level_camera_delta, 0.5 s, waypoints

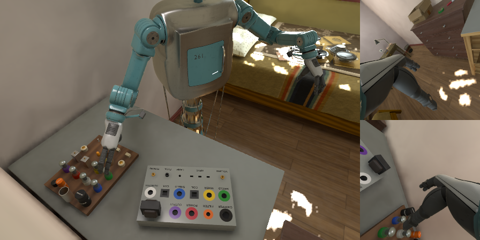R -266 597 428, -32 93 -17, -5 -19 -98, 96, tips 15 -12 123, 24 105 124, 6 106 125. L 614 611 851, 0 100 0, -47 0 88, 96, tips 15 12 123, 21 -106 124, 4 -106 125. Base. Camera 816, -2 70 72, 100 3 0

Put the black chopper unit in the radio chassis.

R496507523512537460500t500500500i500500500m500500500 L500500500 B500500500
